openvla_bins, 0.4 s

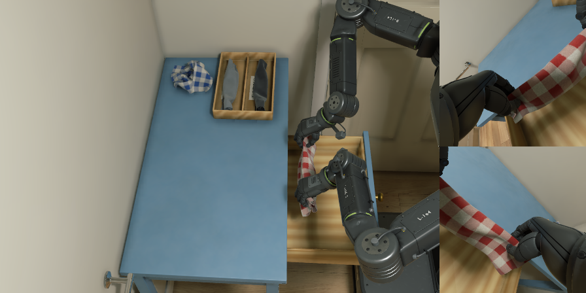R 278 -4 1608, 11 60 79, -99 0 14, 1, tips 14 38 101, 18 51 104, 3 51 104, -11 49 103, -23 50 92. L 262 147 1495, 11 60 79, 99 0 -13, 4, tips 14 -34 103, 18 -50 105, 4 -51 105, -10 -48 103, -23 -48 92. Base. Camera 2154, -8 -60 -79

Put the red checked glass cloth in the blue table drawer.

129 153 162 128 124 131 0 128 128 128 128 128 128 128 128 128 128 128 128 128 128 128 129 152 161 128 124 131 0 128 128 128 128 128 128 128 128 128 128 128 128 128 128 128 128 128 128
